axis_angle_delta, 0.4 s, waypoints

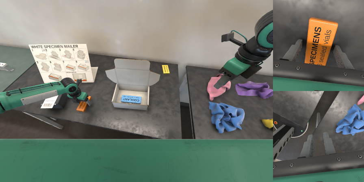R 388 -335 1173, -2 -1 -100, 50 -87 0, 24. L 492 386 817, -1 0 -100, -19 -98 0, 77. Base. Head 0 55. Camera 126 0 1498, 57 0 -82, 0 -100 0

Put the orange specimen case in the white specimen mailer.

right position: 0.0 0.0 0.0
left position: 0.0 0.0 0.0; rotation: -0.19 -0.98 -0.02 0.1; gripper: 7.1
base: 0.0 0.0 0.0
head: 0.1 0.0
